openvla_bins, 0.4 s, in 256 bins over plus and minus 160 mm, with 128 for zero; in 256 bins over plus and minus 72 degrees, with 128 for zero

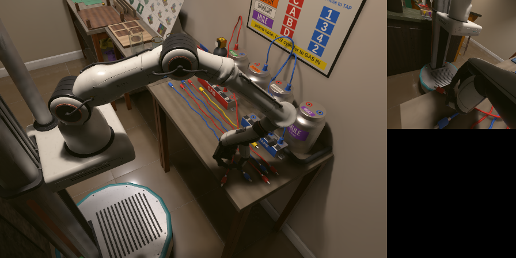R 134 154 991, -14 88 46, -95 -24 18, 0, tips 24 55 154, 27 75 156, 8 62 98, -14 58 87, -30 57 79. Base. Camera 866, 2 -69 -72

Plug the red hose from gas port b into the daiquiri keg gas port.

122 139 136 128 118 117 24 128 121 128 127 136 128 129 127 132 128 127 132 127 127 131 128 128 128
